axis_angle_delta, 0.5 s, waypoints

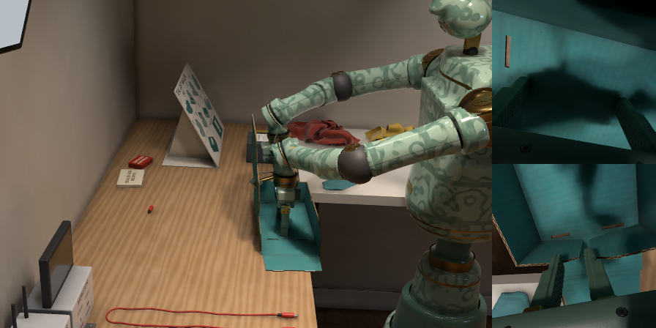R 487 -155 80, -16 -2 -99, 98 7 -16, 25. L 490 8 15, 0 0 -100, 8 -100 0, 100. Base. Camera 566 1711 874, 2 -93 -37, -100 -4 4

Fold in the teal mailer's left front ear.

right position: 0.5 0.0 -0.8; rotation: 0.31 -0.95 0.00 1.9; gripper: 2.6
left position: -0.1 0.3 0.1; rotation: 0.88 0.44 0.19 1.1; gripper: 10.1
base: 0.0 0.0 0.0
